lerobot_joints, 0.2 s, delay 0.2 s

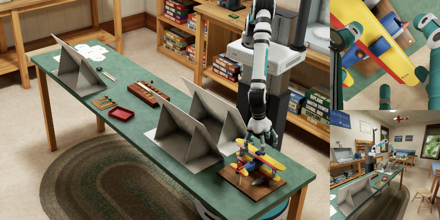R joints -35 51 87 14 45 -55, 504 376 188, -13 12 -98, 18 98 9, 96, tips 0 -57 152, 64 -21 152, 32 44 152, -32 45 152, -66 -21 151. Torso joints 868. Base. Camera 1987 1210 1395, -61 -59 -53, -70 72 0
{"j1.pos": -35.4, "j2.pos": 51.1, "j3.pos": 87.4, "j4.pos": 14.4, "j5.pos": 44.8, "j6.pos": -55.0, "grip.pos": 60, "thumb_x.pos": 0.0, "thumb_y.pos": -57.4, "thumb_z.pos": 152.0, "index_x.pos": 64.4, "index_y.pos": -20.7, "index_z.pos": 151.8, "middle_x.pos": 32.2, "middle_y.pos": 44.2, "middle_z.pos": 151.8, "ring_x.pos": -32.5, "ring_y.pos": 44.5, "ring_z.pos": 151.9, "little_x.pos": -66.4, "little_y.pos": -21.4, "little_z.pos": 151.4, "t1.pos": 868.1, "forward.pos": 0.0, "left.pos": 0.0, "turn_left.pos": 0.0}

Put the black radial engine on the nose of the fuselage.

{"j1.pos": -35.4, "j2.pos": 51.1, "j3.pos": 87.4, "j4.pos": 14.4, "j5.pos": 44.8, "j6.pos": -55.0, "grip.pos": 100, "thumb_x.pos": 0.0, "thumb_y.pos": -91.5, "thumb_z.pos": 146.8, "index_x.pos": 111.9, "index_y.pos": -36.6, "index_z.pos": 130.1, "middle_x.pos": 53.2, "middle_y.pos": 73.3, "middle_z.pos": 146.8, "ring_x.pos": -52.2, "ring_y.pos": 72.2, "ring_z.pos": 146.7, "little_x.pos": -111.9, "little_y.pos": -36.0, "little_z.pos": 130.2, "t1.pos": 868.1, "forward.pos": 0.1, "left.pos": 0.1, "turn_left.pos": 0.0}
